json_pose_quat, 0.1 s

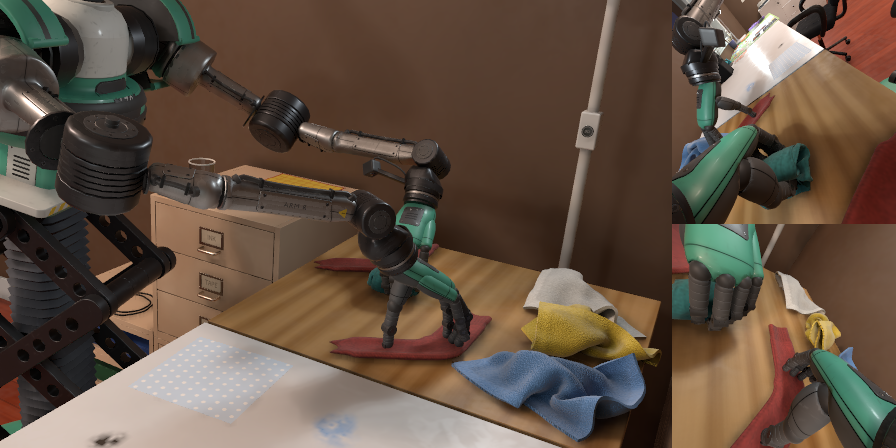R 667 -110 194, 0 -1 -100, 82 57 -1, 84, tips 15 -3 124, 21 96 126, 4 97 125, -12 97 122, -27 96 107. L 601 54 196, 0 0 -100, 12 99 0, 24, tips 15 -29 124, 21 -66 125, 4 -70 125, -12 -63 122, -28 -65 109. Base. Camera 748 -1023 670, -22 92 -33, 97 25 7
{"right": {"position": [0.667, -0.110, 0.194], "rotation": [0.004, 0.461, 0.887, -0.006], "gripper": 0.084, "thumb": [0.015, -0.003, 0.124], "index": [0.021, 0.096, 0.126], "middle": [0.004, 0.097, 0.125], "ring": [-0.012, 0.097, 0.122], "little": [-0.027, 0.096, 0.107]}, "left": {"position": [0.601, 0.054, 0.196], "rotation": [0.000, -0.058, -0.998, -0.002], "gripper": 0.024, "thumb": [0.015, -0.029, 0.124], "index": [0.021, -0.066, 0.125], "middle": [0.004, -0.070, 0.125], "ring": [-0.012, -0.063, 0.122], "little": [-0.028, -0.065, 0.109]}, "base": [0.000, 0.000, 0.000]}

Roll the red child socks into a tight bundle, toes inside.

{"right": {"position": [0.667, -0.110, 0.193], "rotation": [0.002, 0.461, 0.887, -0.008], "gripper": 0.085, "middle": [0.004, 0.098, 0.126], "ring": [-0.012, 0.096, 0.122], "little": [-0.028, 0.097, 0.106]}, "left": {"position": [0.621, 0.063, 0.196], "rotation": [-0.004, -0.010, -1.000, -0.003], "little": [-0.028, -0.064, 0.109]}}
